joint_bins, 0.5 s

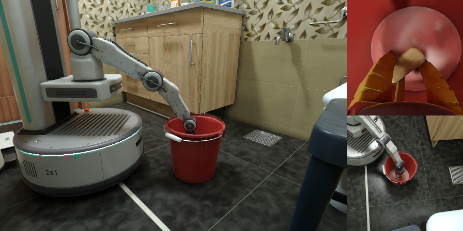R joints 0 113 36 23 -125, 559 3 14, 14 0 -99, -81 -58 -11, 50. Torso joints 30. Camera 503 -894 601, -6 94 -32, 100 6 -1

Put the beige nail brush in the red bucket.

128 128 127 128 128 197 128
